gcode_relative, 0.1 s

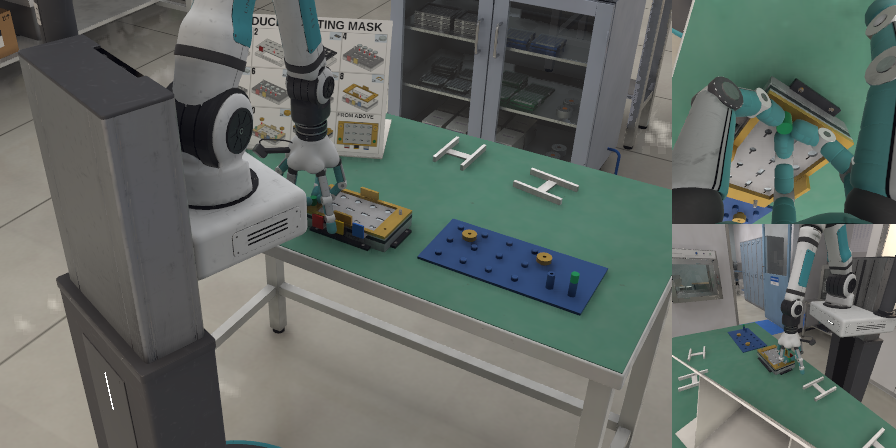R 354 135 41, 0 0 -100, 100 0 0, 11, tips 0 -13 133, 93 -30 143, 8 11 133, -8 11 133, -97 -31 142. Base. Camera -474 -977 919, 52 65 -56, 78 -63 -1

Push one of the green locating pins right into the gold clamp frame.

G91 G1 X-0.4 Y0.5 Z7.6 A0.0 B0.0 C0.0 S13.2
M100 (middle) 1.3 0.5 0.3
M100 (ring) -1.3 0.5 0.3
